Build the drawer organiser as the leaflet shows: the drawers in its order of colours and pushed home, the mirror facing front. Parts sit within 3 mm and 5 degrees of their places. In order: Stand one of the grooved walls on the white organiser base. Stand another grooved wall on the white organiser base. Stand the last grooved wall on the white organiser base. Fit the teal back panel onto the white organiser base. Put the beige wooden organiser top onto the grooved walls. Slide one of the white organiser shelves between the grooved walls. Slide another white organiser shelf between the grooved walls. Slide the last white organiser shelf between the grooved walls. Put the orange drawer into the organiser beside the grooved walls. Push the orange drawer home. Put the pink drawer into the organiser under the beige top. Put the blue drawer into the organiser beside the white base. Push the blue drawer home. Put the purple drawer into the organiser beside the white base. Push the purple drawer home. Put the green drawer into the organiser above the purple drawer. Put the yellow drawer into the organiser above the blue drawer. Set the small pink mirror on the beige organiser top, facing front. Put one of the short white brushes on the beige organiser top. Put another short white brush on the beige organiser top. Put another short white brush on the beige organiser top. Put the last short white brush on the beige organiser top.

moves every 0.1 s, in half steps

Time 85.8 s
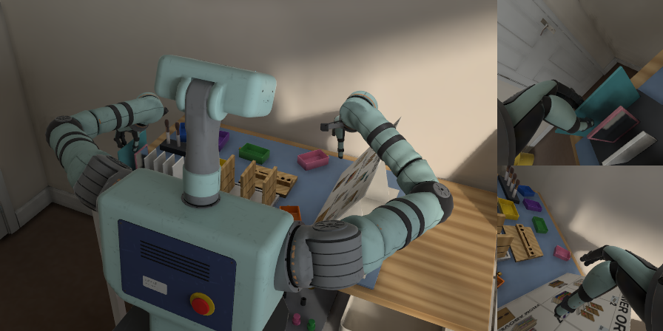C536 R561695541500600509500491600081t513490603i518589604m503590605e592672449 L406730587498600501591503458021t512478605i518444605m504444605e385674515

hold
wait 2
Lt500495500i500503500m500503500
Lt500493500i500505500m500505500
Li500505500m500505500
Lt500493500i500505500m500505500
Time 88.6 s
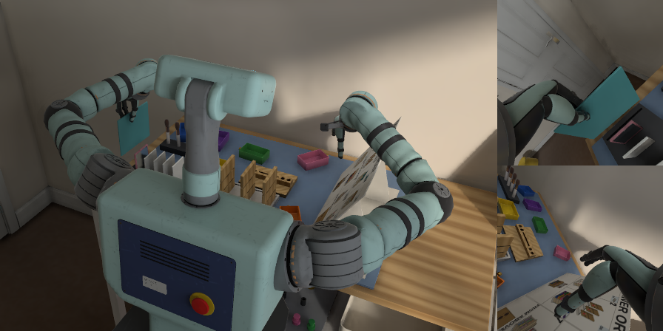C536 R561695541500600509500491600081t513490603i518589604m503590605e592672449 L411701589499600500588501452000t512465605i517453605m503453605e387663517

L582406514498538495500
L604426511498548495500
L616446507498552495500
L625462501498552495500
L629474494499554497500
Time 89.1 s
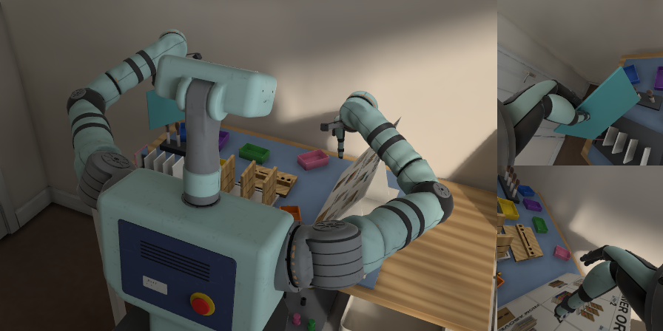C536 R561695542500600508500492600081t513490603i518589604m503590605e592672449 L440683592502600496558496419000t512465605i517453605m503453605e401659524

L632482487503554499500
L632492481503554499500
L631498476504556499500
L629508471506556500500
L625518463506556500500
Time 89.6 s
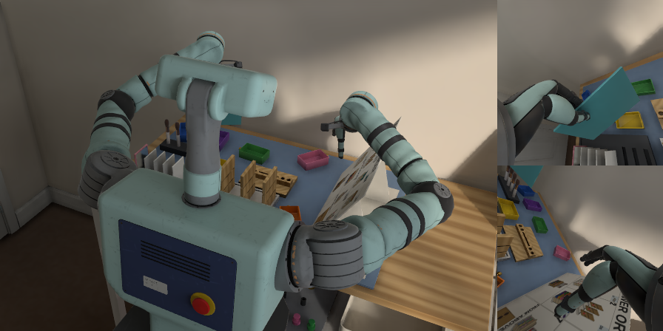C536 R561695541500600509500491600081t513490603i518589604m503590605e592672449 L476682587500600498509498400000t512465605i517453605m503453605e417663528

L617534456508558503500
L605554450509556503500
L578578447508548503500
L551596446506538502500
L525608454504524499500
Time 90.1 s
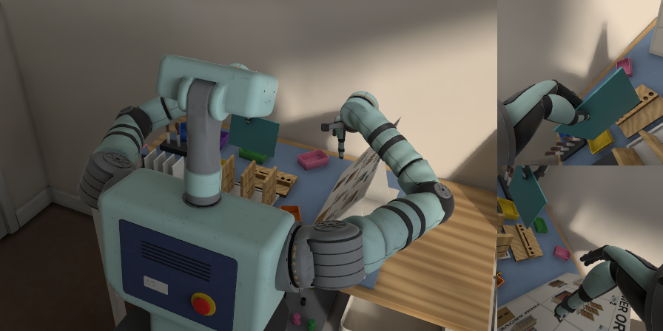C536 R561695541500600509500491600081t513490603i518589604m503590605e592672449 L501700574496600506462505408000t512465605i517454605m503453605e424676527

L507610462503510499500
L499586474
L495556483
L497526490498500499500
hold
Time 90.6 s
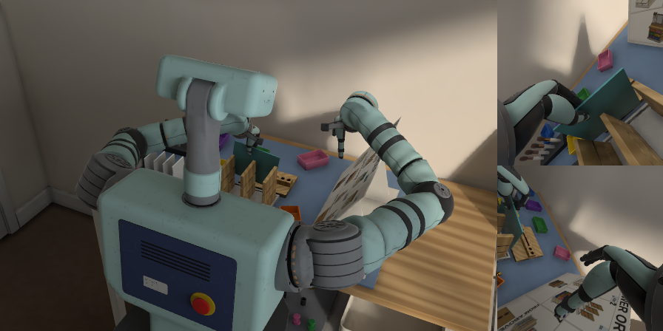C536 R561695541500600509500491600081t513490603i518589604m503590605e592672449 L502720569497600508458506410000t512465605i517454605m503453605e421687524

hold
L499496497
hold
hold
hold
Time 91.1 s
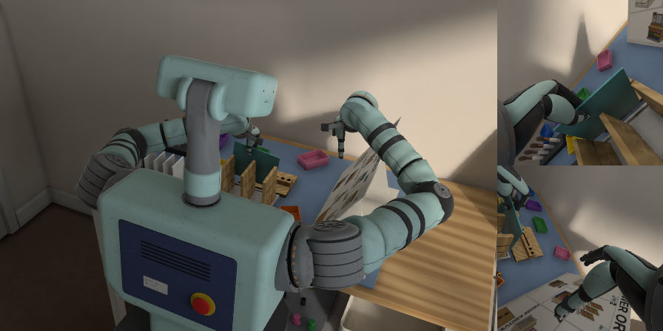C536 R561695541500600509500491600081t513490603i518589604m503590605e592672449 L502721569497600507458505410000t512465605i517454605m503453605e421687524

L496496499
hold
hold
hold
L499496497496500494500
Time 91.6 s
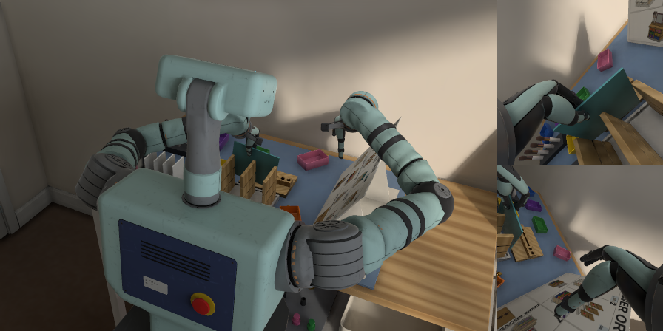C536 R561695541500600509500491600081t513490603i518589604m503590605e592672449 L501721569498600506458505410000t512465605i517454605m503453605e421687524

L499496497491500488500
L496496499493500491500
hold
hold
hold
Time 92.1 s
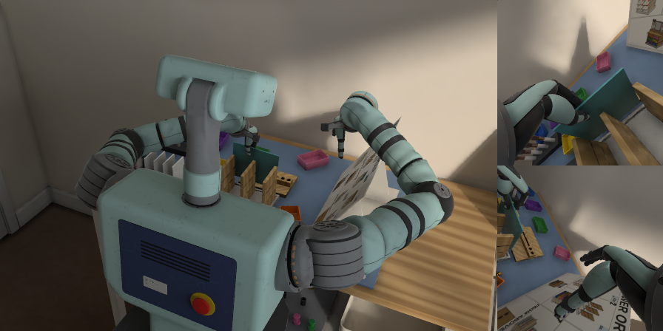C536 R561695541500600509500491600081t513490603i518589604m503590605e592672449 L501721569503600502458503409000t512465605i517454605m503453605e419688524

hold
L501496496
L501496496499502497500
hold
hold
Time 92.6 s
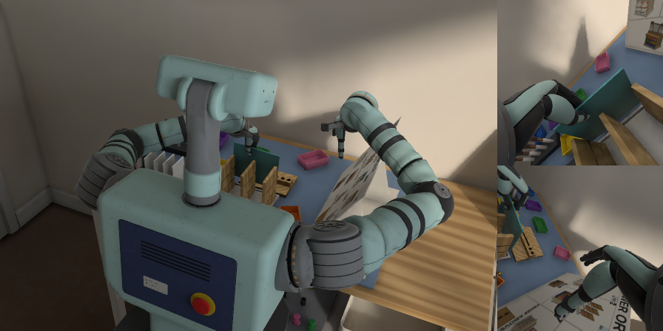C536 R561695541500600509500491600081t513490603i518589604m503590605e592672449 L502721569504600501457503410000t512465605i517454605m503453605e419688524

L498500495
L496506492498500499500
L495508490
L495508490
L496508494
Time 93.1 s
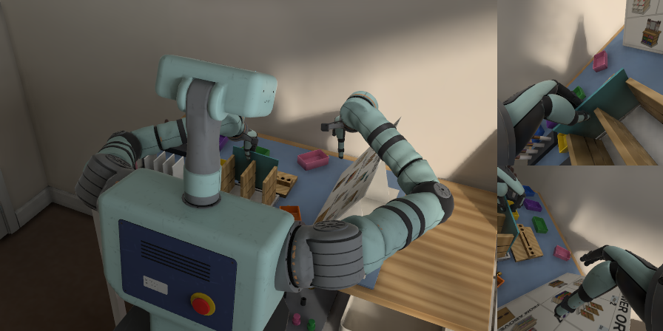C536 R561695541500600509500491600081t513490603i518589604m503590605e592672449 L501724567504600501457502410000t512465605i517454605m503453605e418689523

L499510497
L499510497
L499506497
hold
L499498497
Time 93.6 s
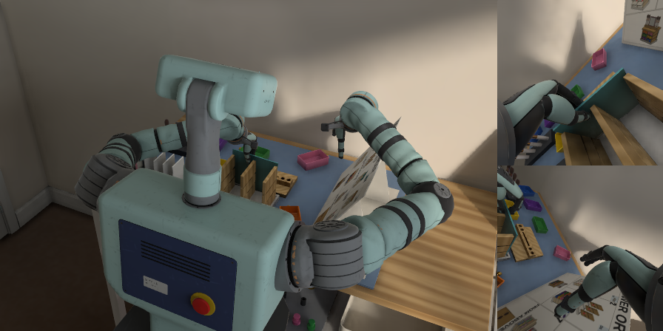C536 R561695541500600509500491600081t513490603i518589604m503590605e592672449 L501726567504600500457502410000t512465605i517454605m503453605e418691523

L498498495
L498498493t500488495
L500498500
L504498506
L506496502
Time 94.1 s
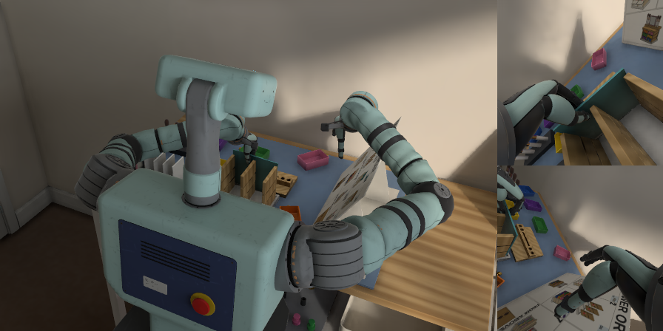C536 R561695541500600509500491600081t513490603i518589604m503590605e592672449 L501727567504600500457502410000t512465604i517454605m503453605e418691522

L505496493501500498500
L506498489
L505500491499500497500
L499506497496500492500
L491508501495500490500
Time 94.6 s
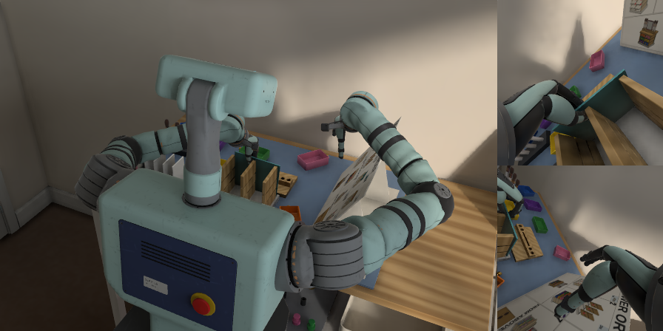C536 R561695541500600509500491600081t513490603i518589604m503590605e592672449 L502728566507600499457502410000t512465604i517454605m503453605e418692522

L489506502
L494502500
L499500497
L501500498
hold
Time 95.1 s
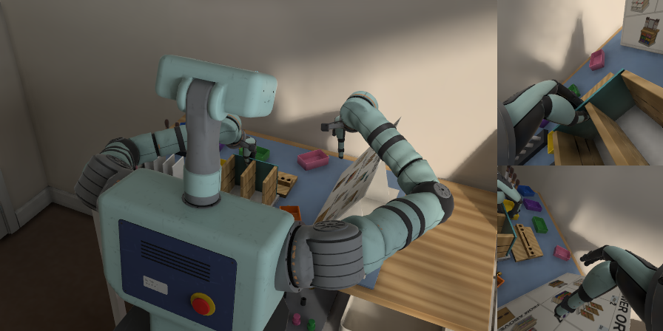C536 R561695541500600509500491600081t513490603i518589604m503590605e592672449 L501730567510600498457502410000t512465604i517454605m503453605e416693521

L499498497
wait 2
Lt501494498i500504498m500502499
Lt499500500i500501500m500501500
Lt500501500i500499500m500499500
Lt500501500i500498500m500498500
Lt500502500i500497500m500497500
Lt500502500i500497500m500497500
hold
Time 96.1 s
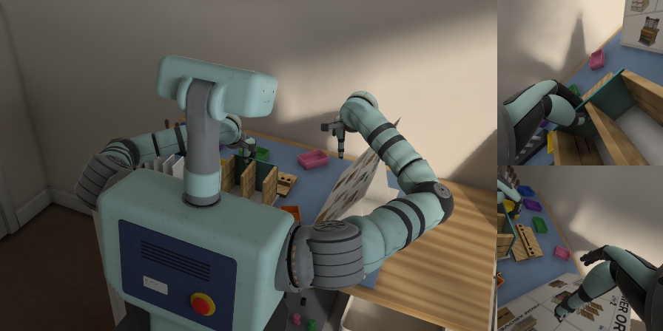C536 R561695541500600509500491600081t513490603i518589604m503590605e592672449 L501730567510600498457502410007t511469605i517450605m503450605e416693521

Lt501503500i501500500m501500500
L499496497502500501500m500501500
hold
L499490497
L499480497
L501466498
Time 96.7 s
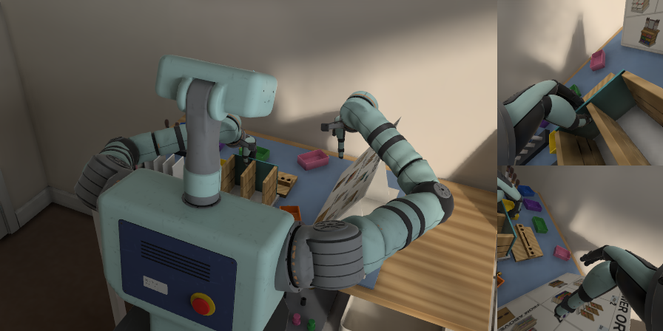C536 R561695541500600509500491600081t513490603i518589604m503590605e592672449 L501729567509600499457503410008t512471605i518450605m503451605e416693522

L501454498
L499458497
L499478497
hold
hold
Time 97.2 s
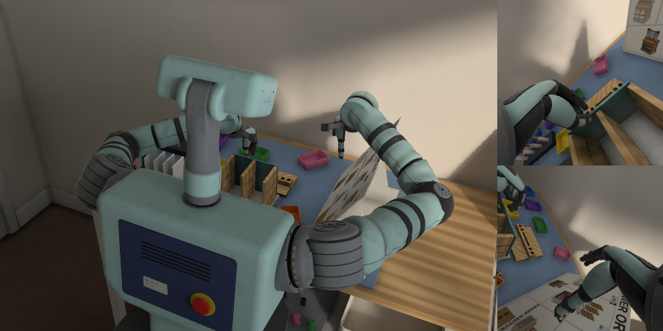C536 R561695541500600509500491600081t513490603i518589604m503590605e592672449 L501721567509600498457503410008t512471605i518450605m503451605e416689523

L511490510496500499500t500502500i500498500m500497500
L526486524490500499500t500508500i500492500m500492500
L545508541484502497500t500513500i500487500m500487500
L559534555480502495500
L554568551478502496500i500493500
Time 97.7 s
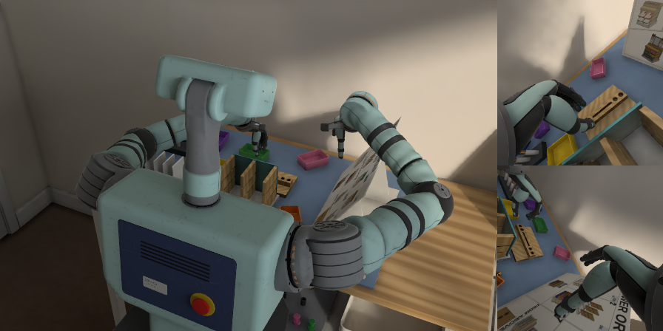C536 R561695541500600509500491600081t513490603i518589604m503590605e592672449 L510724576511598486456492410029t512482605i518440605m503440605e430687524

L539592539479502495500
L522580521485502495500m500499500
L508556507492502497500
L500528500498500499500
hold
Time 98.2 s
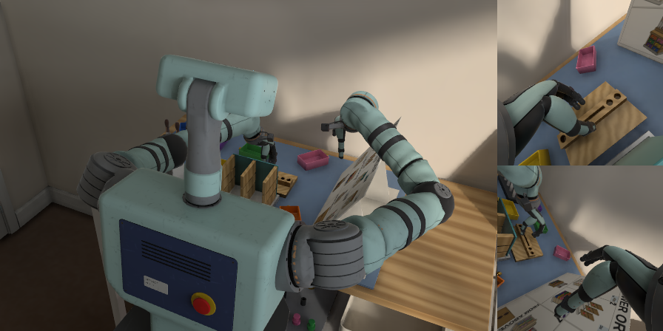C536 R561695541500600509500491600081t513490603i518589604m503590605e592672449 L517742581513595472454481413035t512485605i518437605m503437605e448689520

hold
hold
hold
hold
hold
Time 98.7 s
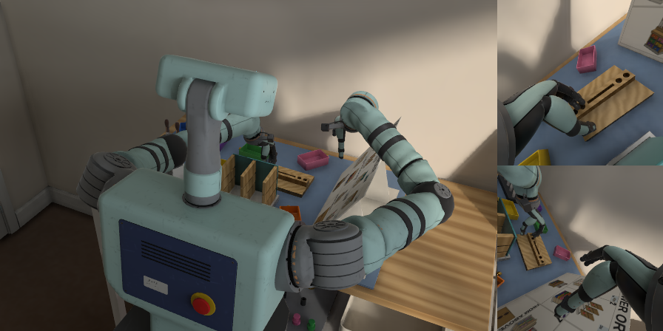C536 R561695541500600509500491600081t513490603i518589604m503590605e592672449 L517742581513595473454481413035t512485605i518437605m503437605e448689520

hold
hold
L503506503499500497500
L506516506499498497500
L504526501
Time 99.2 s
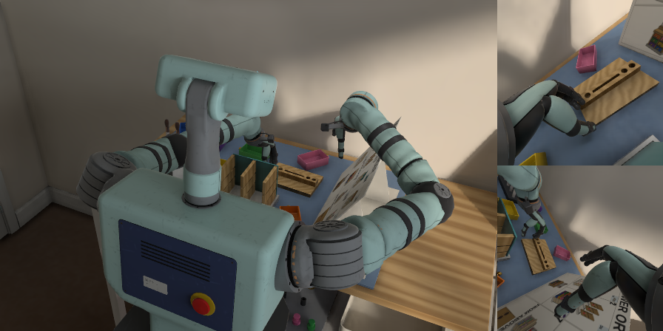C536 R561695541500600509500491600081t513490603i518589604m503590605e592672449 L518744583514595472455481413035t512485605i518437605m503437605e452688519

L499534497
L498526495
L494526492m500495502e544486484
L494526494i500496501m500493504
Lm499491504
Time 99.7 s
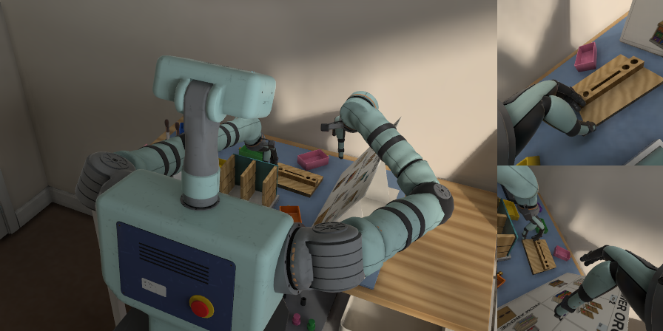C536 R561695540500600509500491600081t513490603i518589604m503590605e591672449 L518748583516595474455484412030t512485605i518441605m504443602e462684516

Li500493501m499490505
Li500492501m499487505
L493518491i500490501m499485505e489514502
L493496489495500502500i500489501m499483506e446530515
L490472486497502503500i500489501m498482506
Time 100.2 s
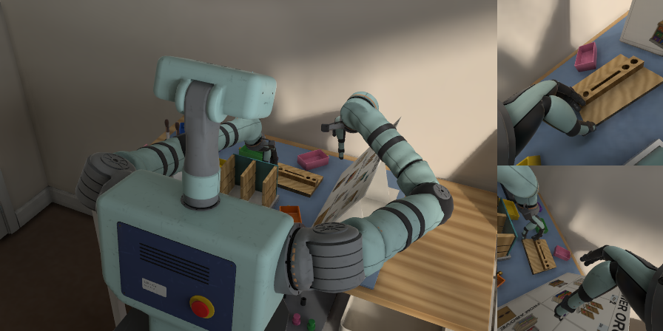C536 R561695541500600509500491600081t513490603i518589604m503590605e591673450 L518748583515596474455483412033t512485605i518438605m504441604e456687518

L489464488m499484504
L489468488i500502500m499493501
L492478487i500505500m501506498
Lm501510497
hold
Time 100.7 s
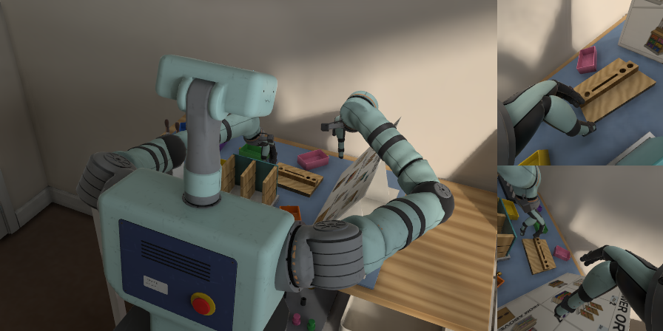C536 R561695541500600509500491600081t513490603i518589604m503590605e592672449 L517742581514596474454482413040t512485605i518435606m503430607e447689520

Lm500505499
hold
hold
hold
L496494494
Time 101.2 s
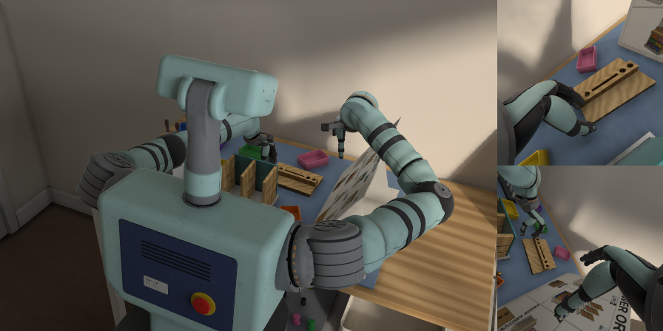C536 R561695541500600509500491600081t513490603i518589604m503590605e592672449 L517742581514595473454482413035t512485605i518436606m503437606e447689520

hold
hold
R495490502494504500500t500501500i500499500m500499500 L498478493502508501500
R491482507483512500500t500506501i500494501m500493500 L493452489506518500500
R482480515470520500500t500511501i500489501m500488500 L482426479513528498500
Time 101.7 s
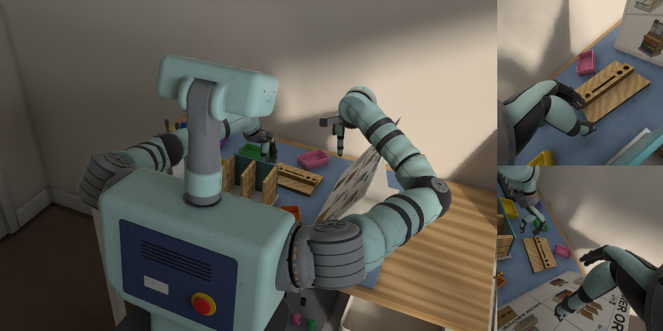C536 R561694542500600502505498600081t513491604i518587605m503588605e589669452 L516737580512596475449484416035t512485605i518436606m503437606e444689522

R476482521461526497500t500515501i500486501m500488500 L468406465517538495500
R472490526458530492500t500513500i500488500m500488500 L453398452518544496500
R472502526462532487500t500512500i500489500m500488500 L443402440520546497500
R478516520476528477500t500504500i500498500m500497500 L438408434518548498500
R486528516493522466500t501516498i500490499m500494499 L437410431518548498500
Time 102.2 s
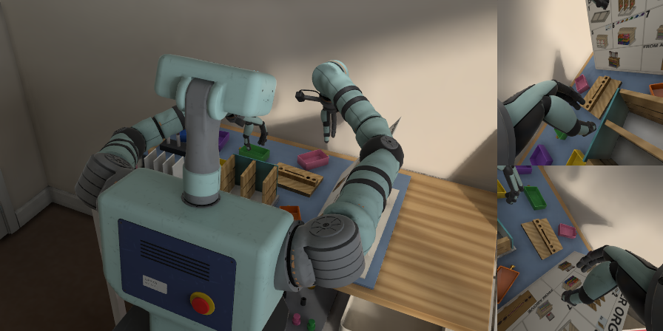C536 R554694548504595468533529590048t513509605i518570606m503570605e566657470 L503712568508599490419501441035t512485605i518436606m503437606e418686524

R497536509514512460500t500503500i500497500m500496500 L438414429518546498500
R507544505531502460500t500510499i500493499 L443420433516544497500
R518550498540492470500t499496500i500501500 L457438447511534500500
R524552493543484481500 L472460465506522500500
R529554489538480501500 L488478481504512501500
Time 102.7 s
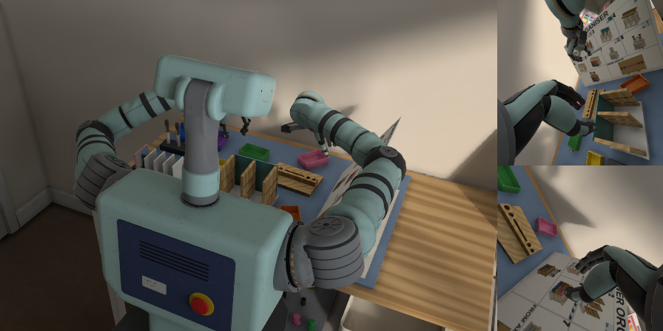C536 R557706551533594495537492593039t513515604i518565605m504566605e573665467 L489694553509600503404509473035t512485605i518436606m503437606e401680522

R530552487528478518500
R525544488510482531500
R521534488496486541500 L501498498498500499500
R513522492492492535500
R508512494493498525500
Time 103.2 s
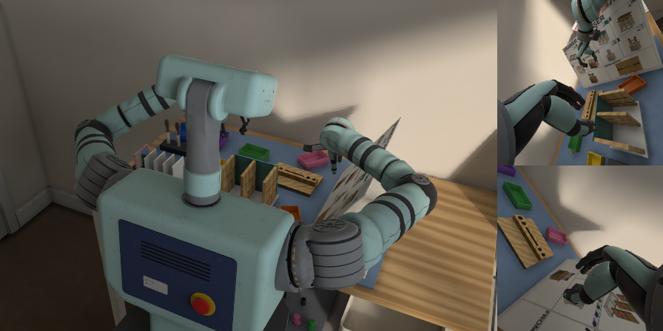C536 R563718549507600506526492596041t512512604i518566605m503566605e585673456 L489694553508600502404509474035t512485605i518436606m503437606e400680521

R503504497495500513500 L499496497
hold
hold
hold
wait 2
L503498499
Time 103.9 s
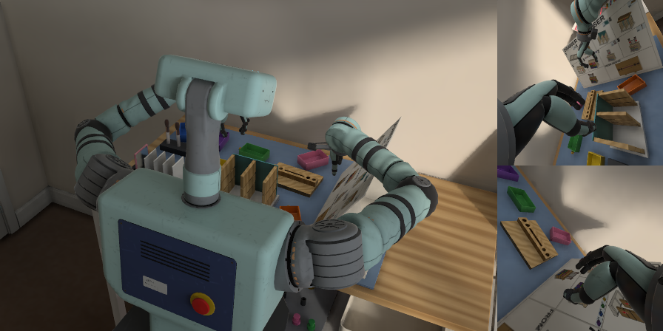C536 R563719549501600504526496596041t512512604i518566605m503566605e586674455 L489694553508600502404509474035t512485605i518436606m503437606e400680522

hold
hold
hold
B501504500
B505514500
B511528500
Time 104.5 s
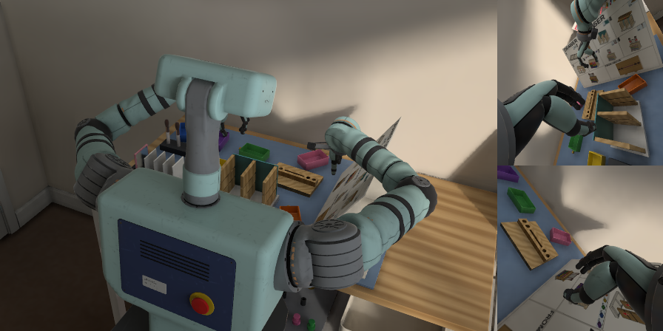C536 R562719549501600505526495596041t512512604i518566605m503566605e584674457 L489693553508600503404508474035t512485605i518436606m503437606e398680524

B515540500
B517548500
B518550500
B517547500
B514539501
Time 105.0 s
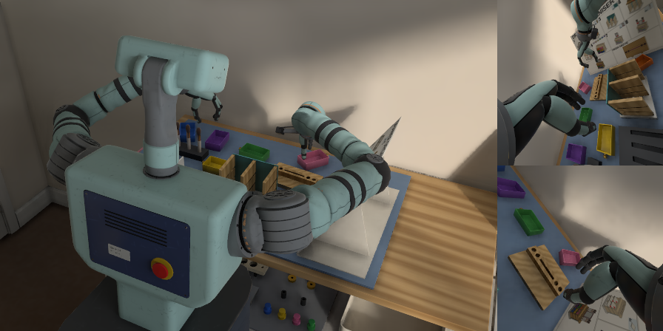C536 R543719569501600504526496596041t512512604i518566605m503566605e565674476 L469694573509600502404509474035t512485605i518436606m503437606e380680543

B510526501
B505512500
hold
hold
hold
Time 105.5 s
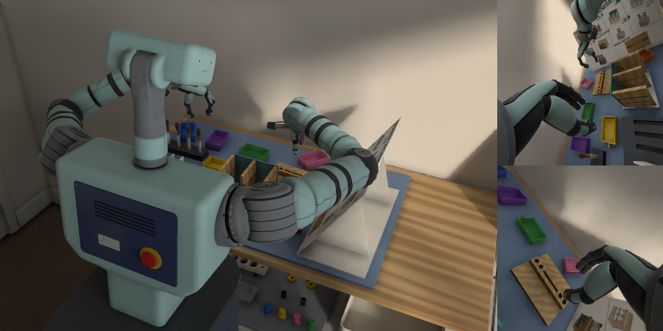C536 R537719575501600505526495596041t512512604i518566605m503566605e560674481 L464693579508600503404509474035t512485605i518436606m503437606e375680548

hold
hold
hold
hold
hold
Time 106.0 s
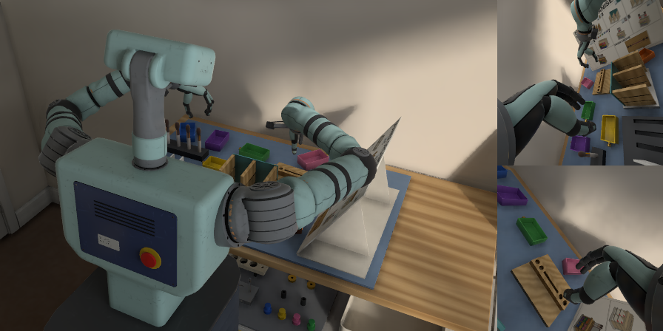C536 R537719576501600504526496596041t512512604i518566605m503566605e560674482 L463694580508600502404509474035t512485605i518436606m503437606e374680548

hold
R500500506500504500500
R500508517498510499500
R502532524497516501500
R503558529497520501500
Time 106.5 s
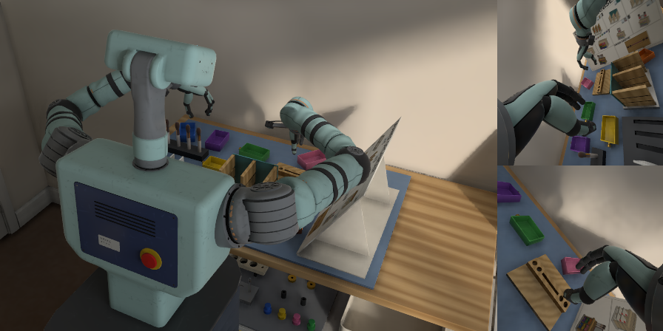C536 R537723579501600503533497594041t512512604i518566605m503566605e556675485 L463694579508600502404509474035t512485605i518436606m503437606e375680548

R503578522497524501500
R502586511498524499500t500500501
R501570503500518500500
R500544500500510500500
R501522496500506500500
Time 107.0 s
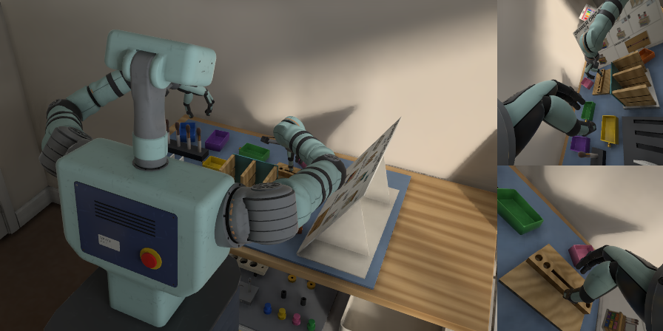C536 R538743583500600500549500587041t512512605i518566605m503566605e544685491 L463694579508600502404509474035t512485605i518436606m503437606e374680548

hold
hold
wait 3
R499494497
hold
hold
